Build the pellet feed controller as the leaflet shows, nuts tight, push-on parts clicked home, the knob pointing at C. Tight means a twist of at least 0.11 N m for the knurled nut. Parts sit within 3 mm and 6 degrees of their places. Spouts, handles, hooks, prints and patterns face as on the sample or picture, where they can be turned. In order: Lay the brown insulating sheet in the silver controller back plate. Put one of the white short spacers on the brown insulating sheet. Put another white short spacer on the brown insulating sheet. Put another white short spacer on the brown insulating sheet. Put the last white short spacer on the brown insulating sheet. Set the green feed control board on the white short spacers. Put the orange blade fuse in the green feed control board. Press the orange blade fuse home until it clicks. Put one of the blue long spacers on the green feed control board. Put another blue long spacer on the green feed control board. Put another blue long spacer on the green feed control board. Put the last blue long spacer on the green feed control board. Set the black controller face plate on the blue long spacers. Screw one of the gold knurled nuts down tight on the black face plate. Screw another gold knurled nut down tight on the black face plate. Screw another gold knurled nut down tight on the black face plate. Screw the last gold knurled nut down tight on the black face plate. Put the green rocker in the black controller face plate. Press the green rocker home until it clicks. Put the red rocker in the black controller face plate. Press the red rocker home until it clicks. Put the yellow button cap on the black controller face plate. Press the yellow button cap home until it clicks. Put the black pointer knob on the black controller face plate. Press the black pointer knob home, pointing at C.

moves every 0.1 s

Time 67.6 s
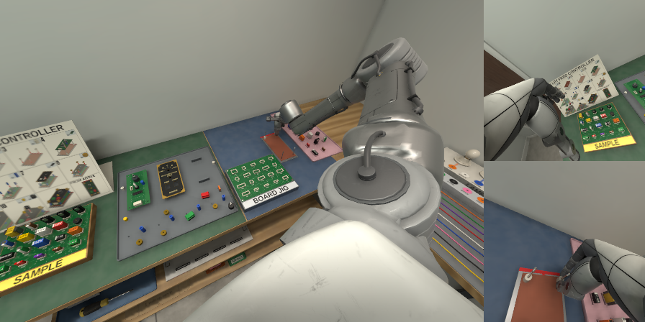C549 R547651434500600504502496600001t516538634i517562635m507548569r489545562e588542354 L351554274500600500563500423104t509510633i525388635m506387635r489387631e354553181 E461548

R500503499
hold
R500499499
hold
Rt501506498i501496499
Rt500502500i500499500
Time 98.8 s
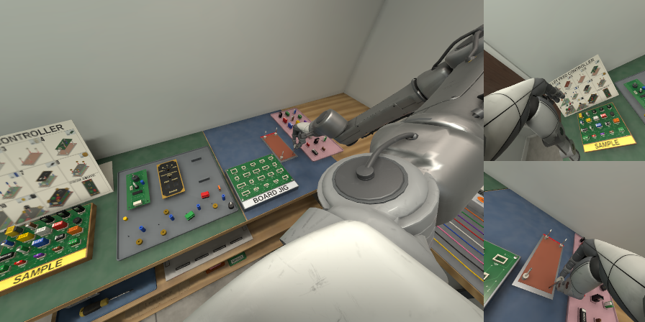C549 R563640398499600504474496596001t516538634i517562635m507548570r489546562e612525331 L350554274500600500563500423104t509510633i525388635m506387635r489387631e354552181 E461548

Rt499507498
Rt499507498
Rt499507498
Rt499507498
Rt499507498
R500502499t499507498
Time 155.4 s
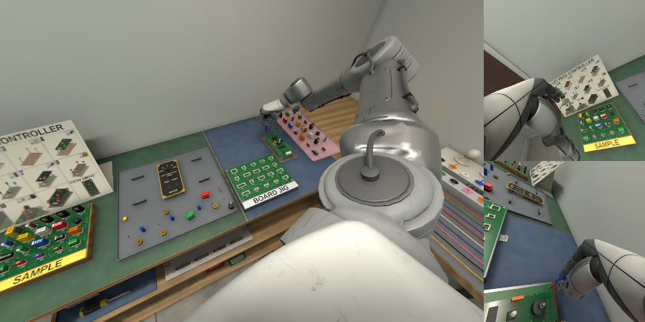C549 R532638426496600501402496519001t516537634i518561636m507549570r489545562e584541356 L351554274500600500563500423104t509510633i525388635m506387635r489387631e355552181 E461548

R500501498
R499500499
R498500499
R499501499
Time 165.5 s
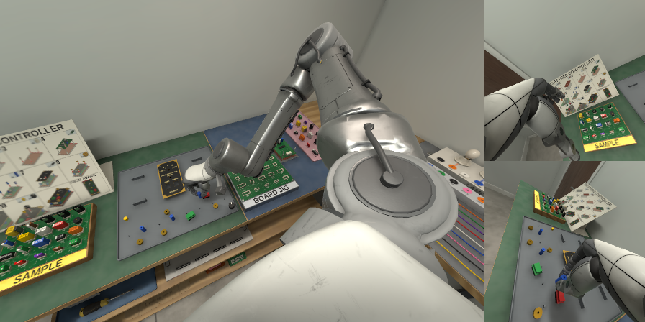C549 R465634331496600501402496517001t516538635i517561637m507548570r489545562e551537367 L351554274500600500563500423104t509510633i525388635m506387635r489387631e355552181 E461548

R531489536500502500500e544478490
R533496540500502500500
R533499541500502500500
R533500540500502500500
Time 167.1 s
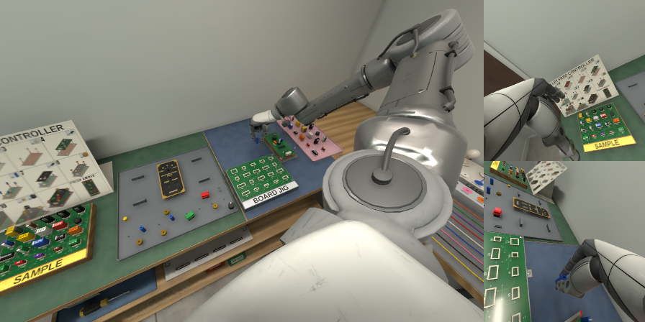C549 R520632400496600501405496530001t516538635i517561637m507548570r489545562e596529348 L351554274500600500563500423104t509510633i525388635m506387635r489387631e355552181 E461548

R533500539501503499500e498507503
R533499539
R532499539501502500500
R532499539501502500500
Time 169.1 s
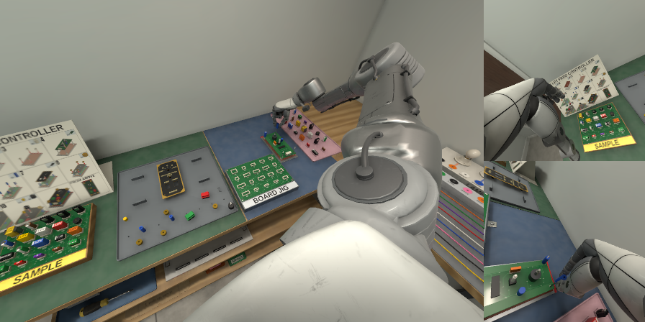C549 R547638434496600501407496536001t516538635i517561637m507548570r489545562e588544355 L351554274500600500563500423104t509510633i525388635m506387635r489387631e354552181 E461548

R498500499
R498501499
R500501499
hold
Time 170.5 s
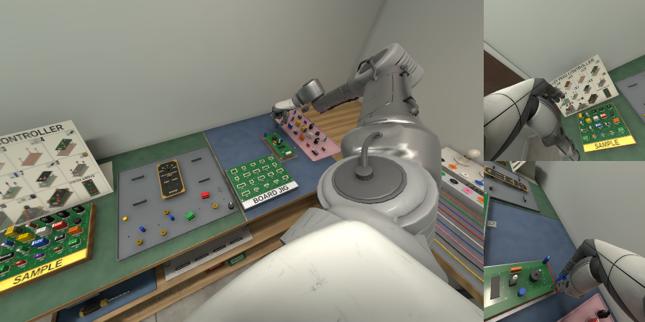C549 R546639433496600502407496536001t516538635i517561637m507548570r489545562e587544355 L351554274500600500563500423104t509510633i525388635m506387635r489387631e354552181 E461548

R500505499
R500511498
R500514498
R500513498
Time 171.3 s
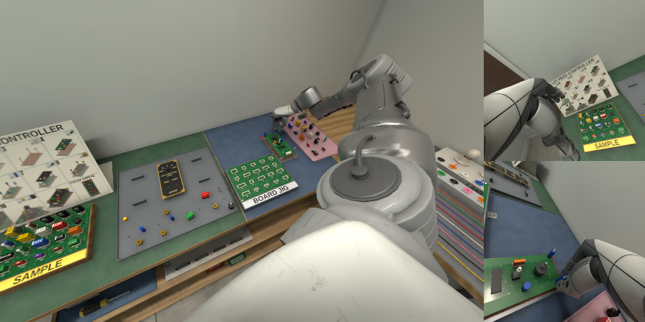C549 R546647433496600501407496536001t516537635i517561637m507548570r489545562e586550356 L351554274500600500563500423104t509510633i525388635m506387635r489387631e354552180 E461548

hold
Rt501508498i501492498
Rt500503499i500497499
Rt500499500i500501500
hold
Rt500499500i500501500
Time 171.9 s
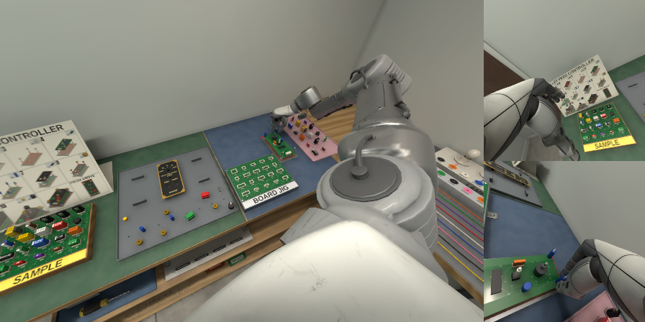C549 R546647433496600501407496536003t516535635i517562637m507548570r489545562e586550356 L351554274500600500563500423104t509510633i525388635m506387635r489387631e354552181 E461548

Ri500501500
Rt500497500i500503500
Rt499494499i499507499m500500502r500499503
Ri499507499m500501504r500499506
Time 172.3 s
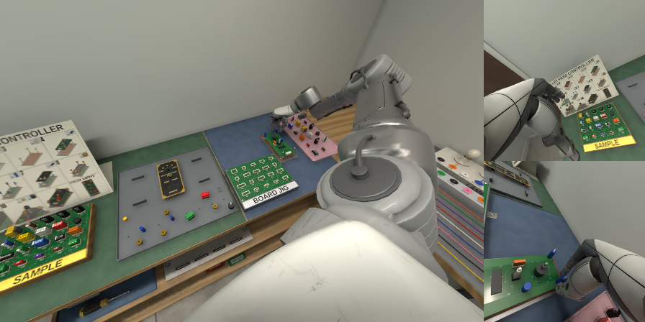C549 R546647433496600501407496536009t515532635i517566636m507548571r490545563e586550356 L351554274500600500563500423104t509510633i525388635m506387635r489387631e354552181 E461548

Rt500497499m500500505
Rt500501500m499501504r500499506
Rm500498505
R500498499i500499500m500498504r500499503
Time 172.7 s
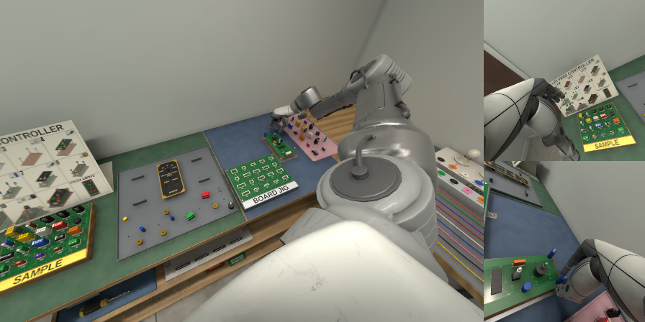C549 R546647433496600501407496536011t515531634i516570636m507548577r490543570e586550356 L351554274500600500563500423104t509510633i525388635m506387635r489387631e354552181 E461548

R500493499t500501500i500499500m500499504
R500486498
R499477496m500500502
R495471493m500500501
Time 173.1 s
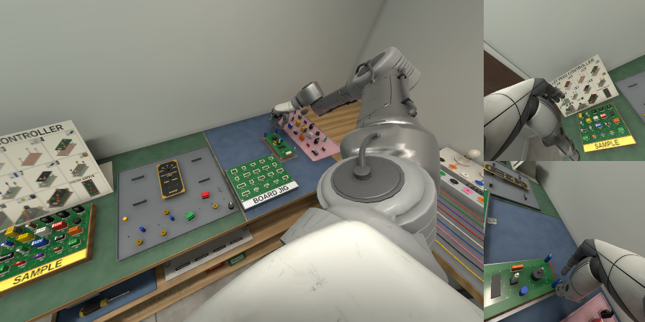C549 R546641433496600502407496536010t515532634i516569636m507547580r490543571e587546355 L351554274500600500563500423104t509510633i525388635m506387635r489387631e354552180 E461548

R484473482
R474478470500499500500e510473491
R467487463e509477491
R464495459499498500500
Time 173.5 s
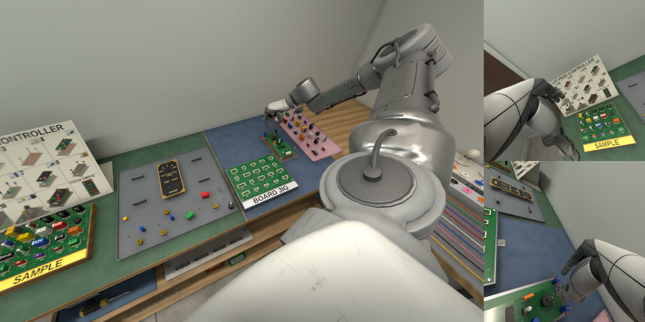C549 R534634421496600502406496535010t515532634i516569636m507547580r490543571e592535351 L351554274500600500563500423104t509510633i525388635m506387635r489387631e354552181 E461548

R463499459499498500500
R464499459
R464498459500498501500
R464499459
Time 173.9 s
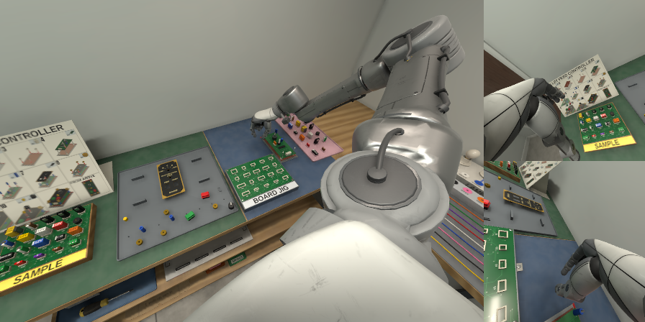C549 R518634403496600502406496533010t515532634i516569636m507547580r490543571e594531349 L351554274500600500563500423104t509510633i525388635m506387635r489387631e354552181 E461548

R463499459499498500500
R463499459499498500500
R464499459
R464499459500498501500
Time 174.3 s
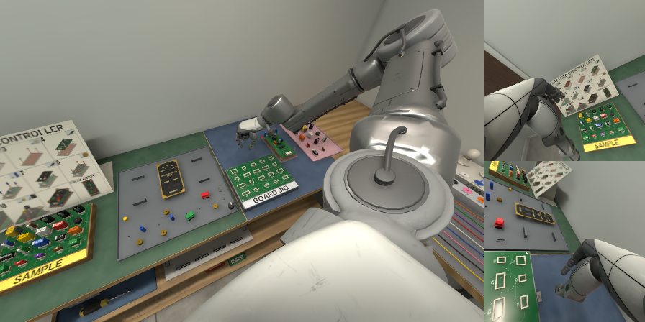C549 R503634386496600501405496531010t515532634i516569636m507547580r490543571e591530351 L351554274500600500563500423104t509510633i525388635m506387635r489387631e355552181 E461548

R464498459
R464499459500498500500
R464499460
R464499459499499500500
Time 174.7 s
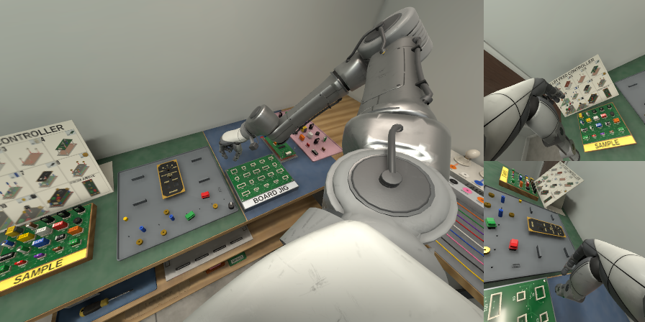C549 R487634369496600501404496529010t515532634i516569636m507547580r490543571e583529356 L351554274500600500563500423104t509510633i525388635m506387635r489387631e355552181 E461548

R464499459499498500500
R464499459
R464499459500498501500
R464499459e458508514
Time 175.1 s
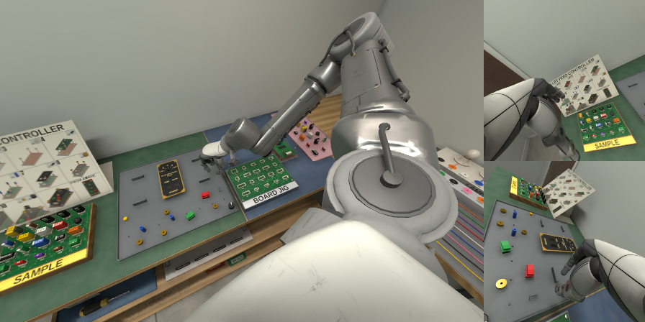C549 R471634351496600501404496526010t515532634i516569636m507547580r490543571e569532362 L351554274500600500563500423104t509510633i525388635m506387635r489387631e355552181 E461548

R464499460500499500500
R464499459500498500500
R464499459
R464499459e445509505
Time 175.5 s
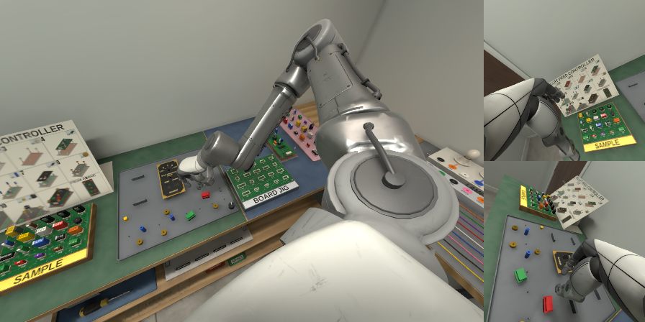C549 R455633334496600500403496525010t515532634i516569636m507547580r490543571e549536366 L351554274500600500563500423104t509510633i525388635m506387635r489387631e355552181 E461548

R465499460500499500500e442507501
R466500460500498500500e444508498
R469506464501498501500e450516496
R474514470e456519495
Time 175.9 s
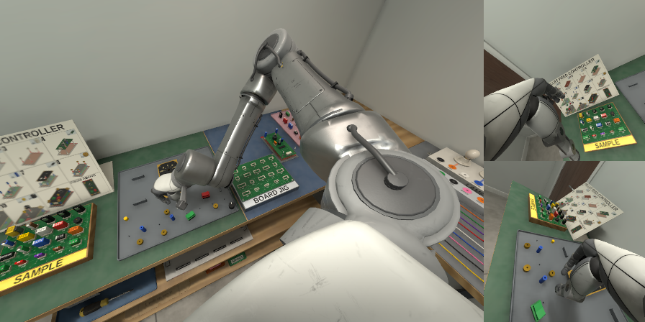C549 R441636318496600501403496522010t515532634i516569636m507547580r490543571e525540366 L351554274500600500563500423104t509510633i525388635m506387635r489387631e355552181 E461548

R484519481e471522496
R494521491
R500513497
R502504499
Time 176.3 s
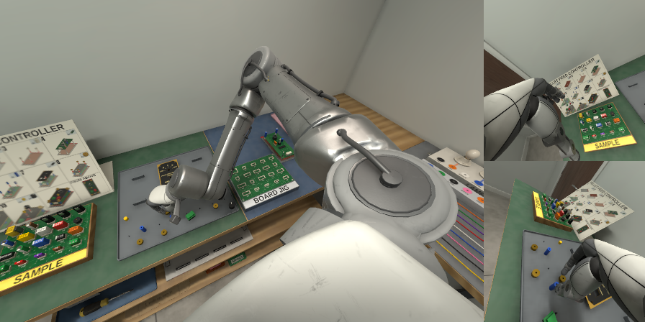C549 R437642314496600501403496522010t515532634i516569636m507547580r490543571e517548364 L351554274500600500563500423104t509510633i525388635m506387635r489387631e355552181 E461548

hold
hold
hold
hold
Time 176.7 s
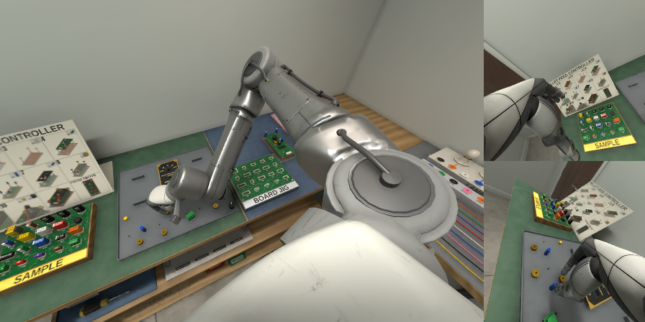C549 R437642315496600501403496522010t515532634i516569636m507547580r490543571e517548365 L351554274500600500563500423104t509510633i525388635m506387635r489387631e355552181 E461548

R502500501
R503500502
hold
hold
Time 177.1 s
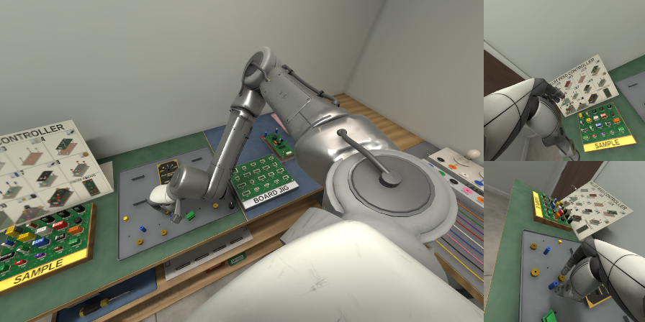C549 R438642315496600501403496522010t515532634i516569636m507547580r490543571e517548365 L351554274500600500563500423104t509510633i525388635m506387635r489387631e355552181 E461548

hold
R501508500499499500500
R502516500
R502517500
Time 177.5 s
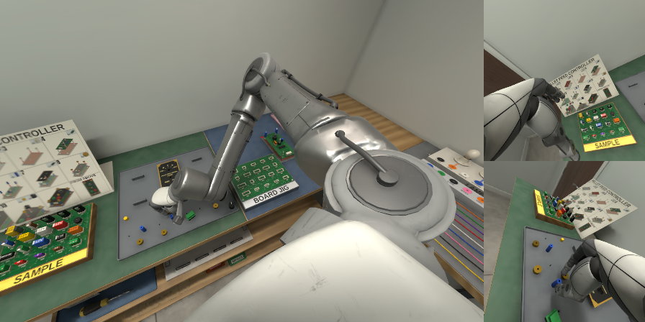C549 R438647315496600500402496522010t515532634i516569636m507547580r490543571e518552365 L351554274500600500563500423104t509510633i525388635m506387635r489387631e355552181 E461548

R502514500
R502511500e497506499
R501507500e495504498
R501504500e498503499
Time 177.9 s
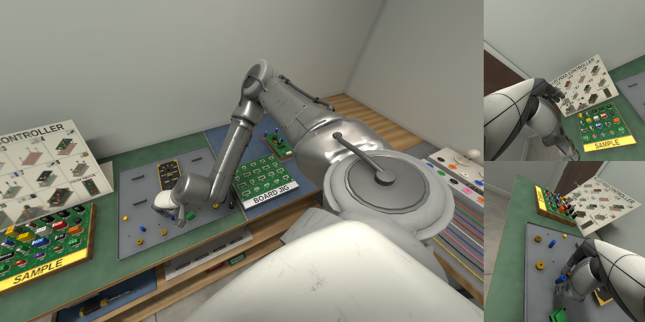C549 R438651315496600500402496522010t515532634i516569636m507547580r490543571e517555364 L351554274500600500563500423104t509510633i525388635m506387635r489387631e355552181 E461548

R501501499e500502500
Re500501500
hold
Rt500502500i500497500
Rt501505500i501494500
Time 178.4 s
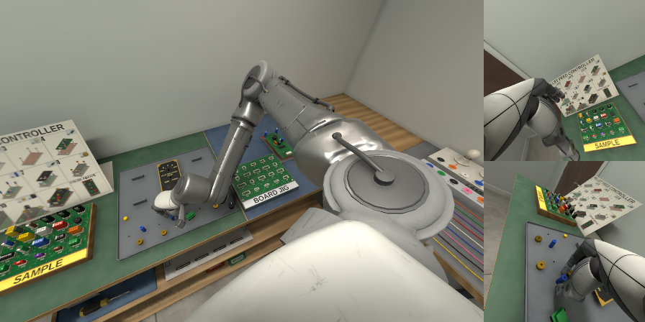C549 R438652315496600500402496522010t515532634i516569636m507547580r490543571e517556364 L351554274500600500563500423104t509510633i525388635m506387635r489387631e355552181 E461548

Ri501494500
Rt501505500i501494500
Rt501504500i501494500
Rt500502500i500495500
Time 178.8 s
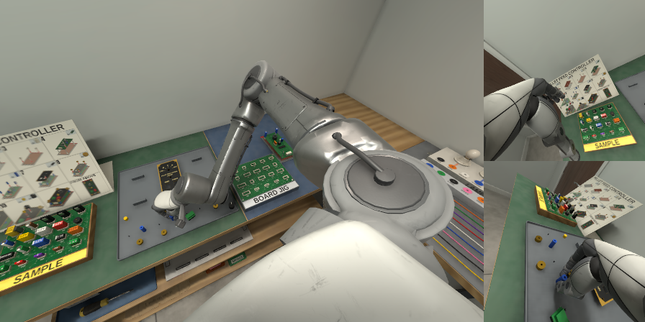C549 R438652315496600500402496522002t516537635i517563636m507547580r490543571e517556364 L351554274500600500563500423104t509510633i525388635m506387635r489387631e355552181 E461548

Rt500504499i500495498
Rt501507497i501493496m500500497r500500497
Rt501508497i501493497
Rt501510498i501491498m500500496r500500497
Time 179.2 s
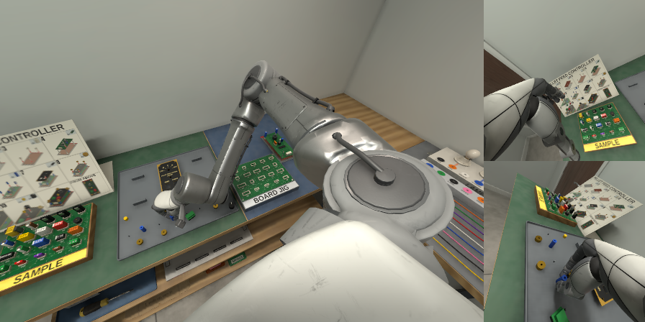C549 R438652315496600500402496522001t516537634i517561635m507547578r490543569e517556364 L351554274500600500563500423104t509510633i525388635m506387635r489387631e355552181 E461548

Rt501509498m500500497r500500497
Rt501509498m500500497r500500497
Rt501509498m500500497r500500497
R502499500
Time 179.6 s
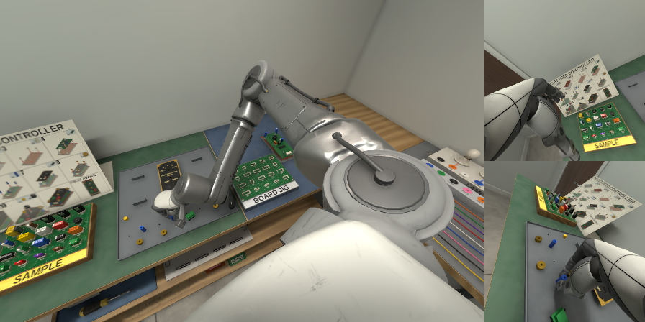C549 R438652315496600500402496522000t516538635i517561636m507547574r490543565e517556364 L351554274500600500563500423104t509510633i525388635m506387635r489387631e355552181 E461548

R502495500t501509498m500500497r500501498
R501489500
R501481500t501509497m500500497r500501498
R502474501
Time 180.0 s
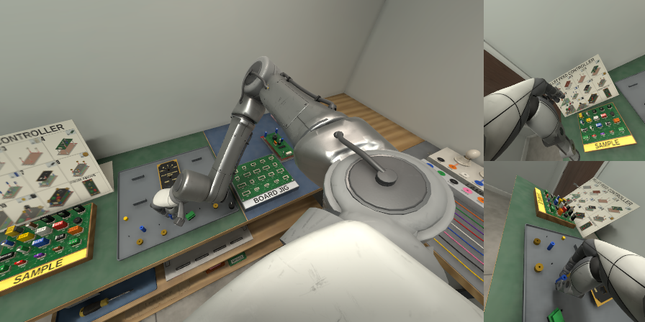C549 R438647315496600500402496522000t516538635i517561636m507547571r490544563e518553365 L351554274500600500563500423104t509510633i525388635m506387635r489387631e355552181 E461548

R504466506500501500500t501509497m500501498r499501499
R507461513500502500500t501508498i502490497r499502499e513461502
R514471527500504500500t501508498e524464503
R520485540500506499500t500508498e536478504
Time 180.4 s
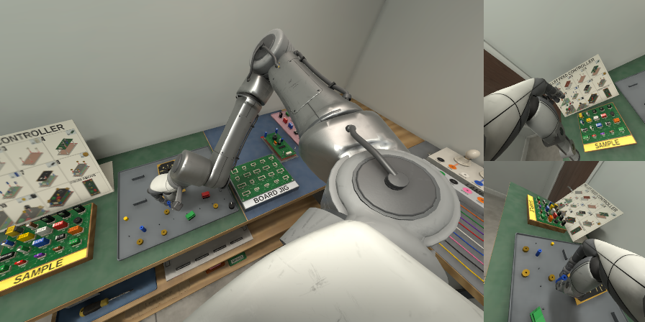C549 R441634322496600501403496525001t516537635i518561636m507548569r489546562e525539366 L351554274500600500563500423104t509510633i525388635m506387635r489387631e355552181 E461548

R525494546500507499500t500509498i501491497e543488504
R527498547500507500500t501509497e543492502
R530500545500507500500e543493500
R532500542501507500500e541493498
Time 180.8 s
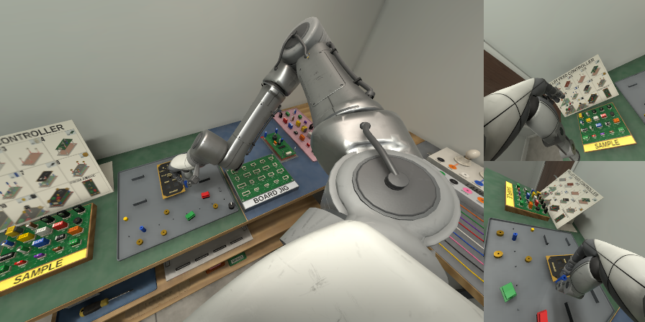C549 R451632341496600501406496535001t516537635i517561636m507548569r489546562e543535366 L351554274500600500563500423104t509510633i525388635m506387635r489387631e355552180 E461548

R534499540501508500500e541494496
R535499539500508500500e540494494
R538500537500508500500t500509498e539495492
R540500534500508500500e537497490
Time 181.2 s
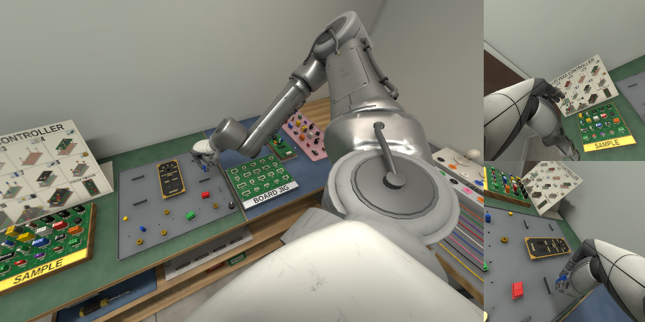C549 R466632358496600501411496545001t516537634i517561636m507548569r489546562e562532364 L351554274500600500563500423104t509510633i525388635m506387635r489387631e355552181 E461548

R543499531500509500500t500509498e538496488
R544499529500509500500t500509497
R545500526501508499500t500509497
R547500524501508499500t500509497
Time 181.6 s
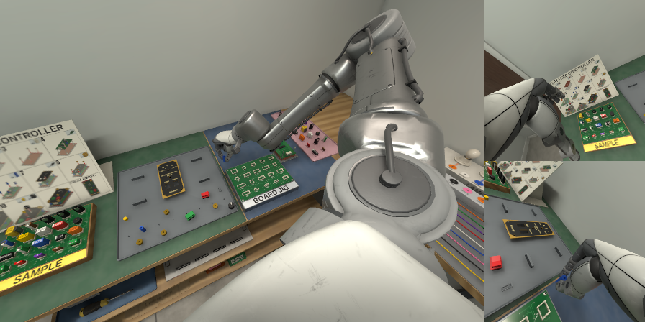C549 R485632371497600502417496556001t516537635i517560636m507548569r489546562e579530358 L351554274500600500563500423104t509510633i525388635m506387635r489387631e355552181 E461548

R548499521500508500500t500509498
R549499519500508500500t500509498
R550500518500509500500t500509498
R550500517500509500500t500509497
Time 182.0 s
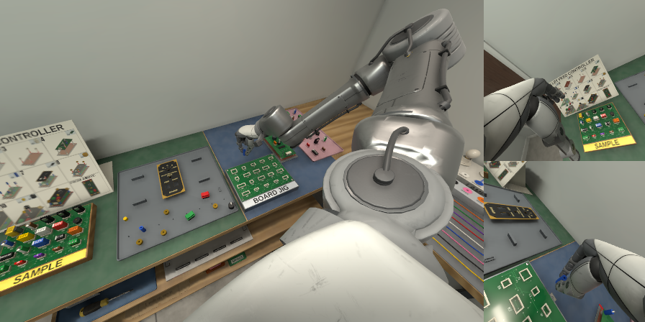C549 R506632380497600502425496566001t516537635i517560636m507548569r489546562e595529348 L351554274500600500563500423104t509510633i525388635m506387635r489387631e355552181 E461548

R550499515500508500500t500509497
R551499513500508500500t500509497
R551499511500508499500t500509498
R551499509500508499500t500509498
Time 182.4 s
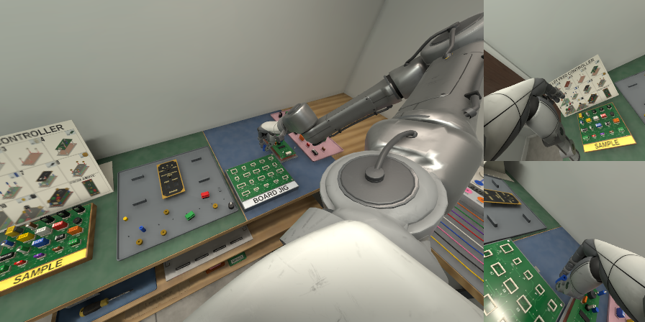C549 R528632387497600503433496575001t516537634i517560636m507548569r489546562e607526337 L351554274500600500563500423104t509510633i525388635m506387635r489387631e354552181 E461548

R548500508500507500500t500509498
R542501507500506500500t500509497
R532506505500505500500t500509497
R521509503500503500500t500509497
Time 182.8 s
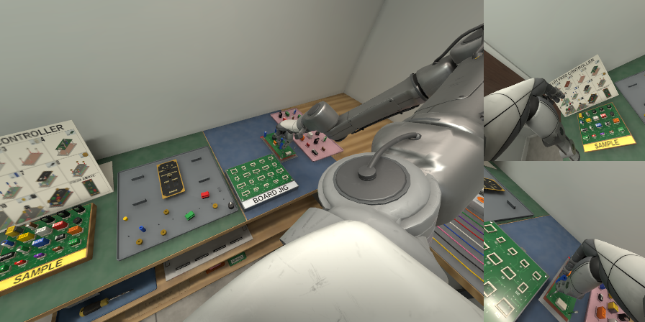C549 R545633390497600503441496581001t516537635i517560636m507548569r489546562e612524330 L350554275500600500563500423104t509510633i525388635m506387635r489387631e354552181 E461548

R511508501t500509498
Rt500509498
Rt500509498
Rt500509497
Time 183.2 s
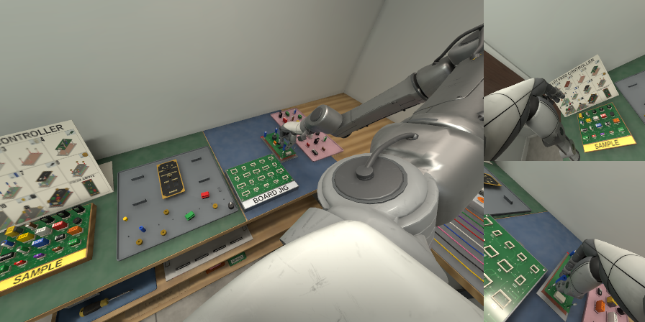C549 R548635390498600503442496581001t516537635i517560636m507548569r489546562e612524330 L350554274500600500563500423104t509510633i525388635m506387635r489387631e354552181 E461548

Rt500509497
R501499499t500509497
R501501499t500509498
R500505499500501500500t500509498
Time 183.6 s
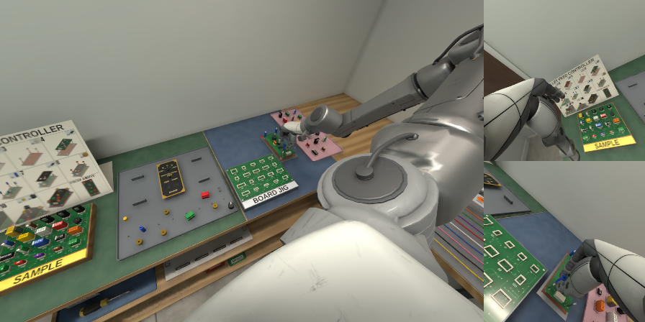C549 R548636390498600503442496581001t516537634i517560636m507548569r489546562e612524331 L350554274500600500563500423104t509510633i525388635m506387635r489387631e354552181 E461548

R500506500t500509498
R500505499t500509497
R501503499t500509497
R501502499501500500500t500509497
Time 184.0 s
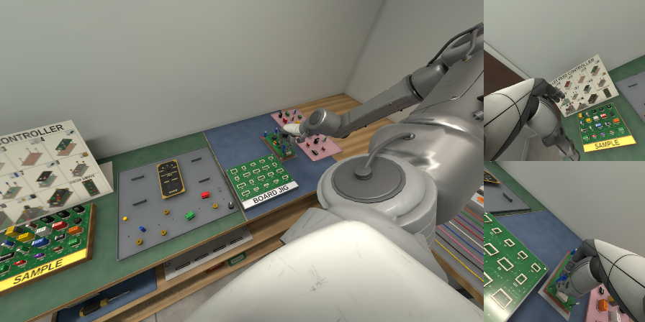C549 R548638391498600503442496582001t516537635i517560636m507548569r489546562e611525332 L350554274500600500563500423104t509510633i525388635m506387635r489387631e354552181 E461548

R500501499t500509498
R499501500t500509498
Rt500509498
R500501499t500509497
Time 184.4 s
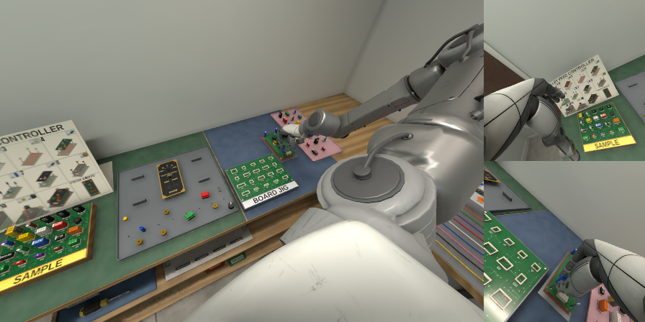C549 R548639391498600503442496582001t516537635i517560636m507548569r489546562e610526333 L350554274500600500563500423104t509510633i525388635m506387635r489387631e354552181 E461548

Rt500510497
R501500499t500510497
Rt500509497
Rt500509497
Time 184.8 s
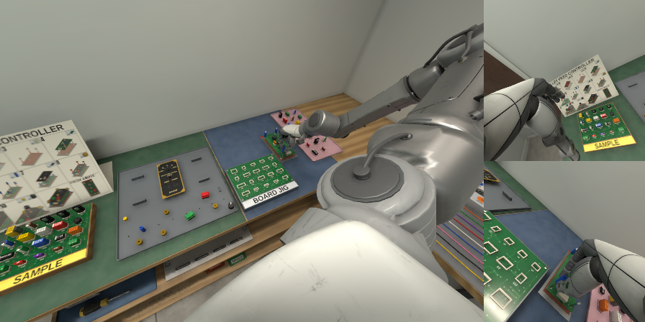C549 R548639391498600503442496582001t516537635i517560636m507548569r489546562e610526333 L350554274500600500563500423104t509510633i525388635m506387635r489387631e354552181 E461548

Rt500509498
Rt500509498
Rt500509498
R500499498t500510497
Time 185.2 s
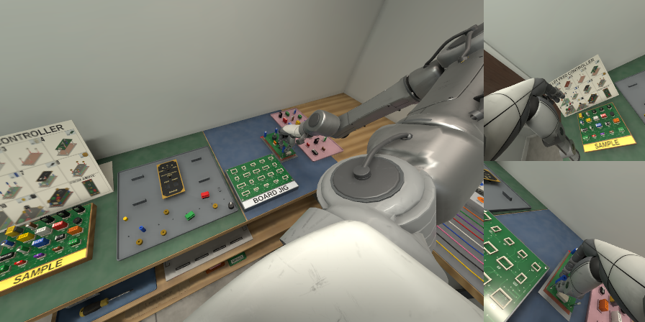C549 R548639391498600503442496582001t516537635i517560636m507548569r489546562e610526333 L350554274500600500563500423104t509510633i525388635m506387635r489387631e354552181 E461548

Rt500510497
R500499498t500509497
Rt500509497
Rt500509498
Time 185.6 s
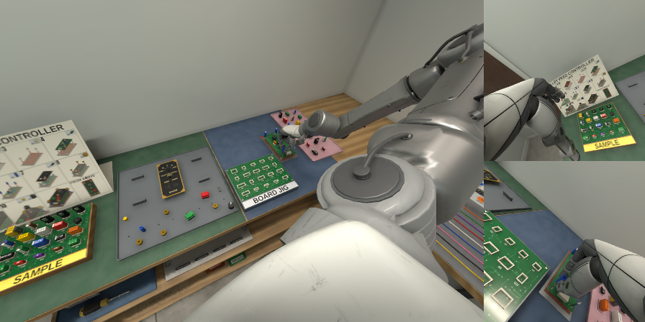C549 R548639390498600503442496582001t516537634i517561636m507548569r489546562e610526333 L350554274500600500563500423104t509510633i525388635m506387635r489387631e354552181 E461548

R500500499t500509498
R500506499t500509498
R501512499t500509497
R501514499t500509497
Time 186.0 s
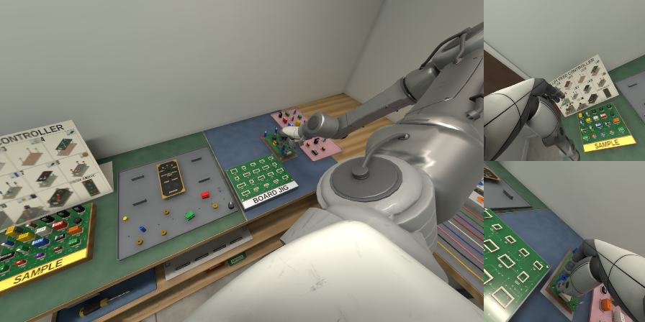C549 R548642391498600504442496582001t516537635i517561636m507548569r489546562e609527335 L350554274500600500563500423104t509510633i525388635m506387635r489387631e354552181 E461548

R500513499t500509497
R500510498t500509498
R500507498t500509498
R500503499t500509498
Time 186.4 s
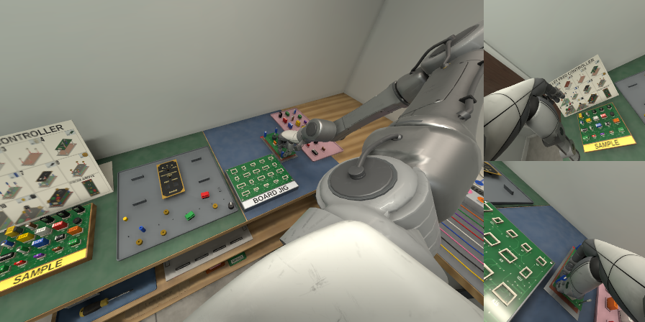C549 R548647390498600503442496582001t516537635i517560636m507548569r489546562e608530337 L350554274500600500563500423104t509510633i525388635m506387635r489387631e354552181 E461548

Rt500509497
Rt500510497
Rt500510497
Rt500507498i501494498
Rt500502499i500498499
Rt500499500i500501500
hold
Rt500499500i500501500
Ri500501500
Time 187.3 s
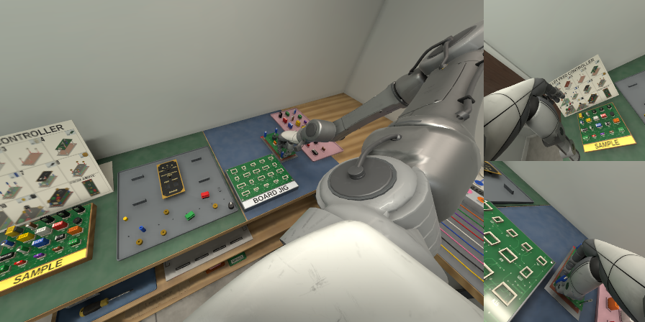C549 R548647391498600503442496582004t516535635i517562636m507548569r489546562e608531337 L350554274500600500563500423104t509510633i525388635m506387635r489387631e354552181 E461548

Rt500497500i500503500
Rt499495500i499508500m500500502r500499503
Rm500501504r500499505
Rt500498499i499505499m500499507r501498507
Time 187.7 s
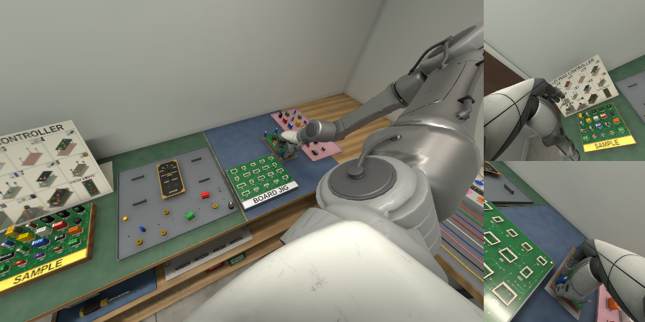C549 R548647391498600503442496582012t515530635i517569636m507549572r489545565e608531337 L350554274500600500563500423104t509510633i525388635m506387635r489387631e354552181 E461548

Rt500501499m500500505
Rt500502500r500499504
Rm499500502r500499503
R501494499m499500502
